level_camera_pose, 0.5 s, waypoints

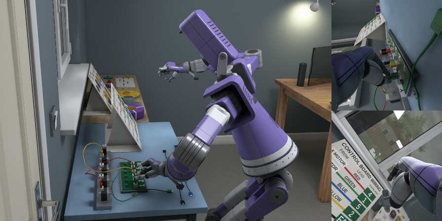R -6 509 2054, -68 70 23, -73 -62 -28, 14, tips 17 27 106, 17 67 108, 7 43 74, -10 40 66. L -99 784 1422, -88 48 -2, 9 12 -99, 0, tips 13 -39 125, 16 -55 126, 7 -44 74, -10 -41 66. Base. Camera 843, 1 32 95, 100 -3 0
R499627763432570523427438472014t500500500i500500500m500500500r500500500 L475696605412548498509512401000t500500500i500500500m500500500r500500500 B500500500

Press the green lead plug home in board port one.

Rt499500500i500501500 L476700604412548497509512401000t503487497i502514495m500500498r500500499
